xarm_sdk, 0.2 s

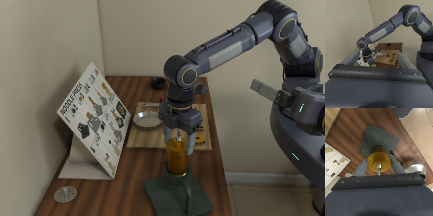R 559 78 209, 1 0 -100, -65 76 -1, 68. L 391 256 458, 27 -96 -7, -92 -24 -31, 110. Base. Camera 690 776 731, -11 -86 -50, -99 12 0
right.set_servo_cartesian([558.9, 78.3, 208.6, -179.7, 0.2, -139.4])
right.set_gripper_position(529)
left.set_servo_cartesian([390.6, 256.5, 457.9, -102.6, -71.5, -152.1])
left.set_gripper_position(850)
base.move(0.0, 0.0, 0.0)

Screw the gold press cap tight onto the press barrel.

right.set_servo_cartesian([559.4, 78.2, 208.8, -179.7, 0.1, -139.4])
right.set_gripper_position(615)
left.set_servo_cartesian([390.7, 256.5, 457.9, -102.6, -71.5, -152.1])
base.move(0.1, 0.1, 0.0)
